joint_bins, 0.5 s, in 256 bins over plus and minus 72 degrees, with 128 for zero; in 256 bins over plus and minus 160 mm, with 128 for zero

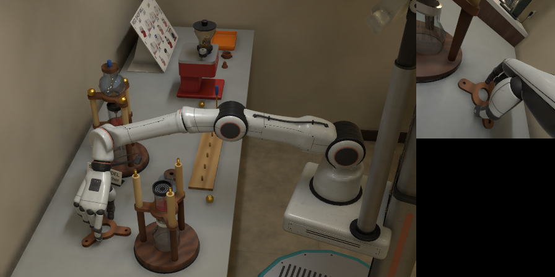R joints -19 72 36 15 84 -119, 729 369 21, 1 1 -100, -18 98 1, 51, tips 21 16 176, 21 115 178, 9 61 94, -14 58 84, -30 58 76. Torso joints 471. Base. Camera -57 1322 1244, 32 -74 -59, -92 -39 -1

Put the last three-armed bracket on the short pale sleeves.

128 124 131 127 128 131 67 128 128 128 128 128 128 128 130 125 127 130 126 127 129 125 128 128 128 128
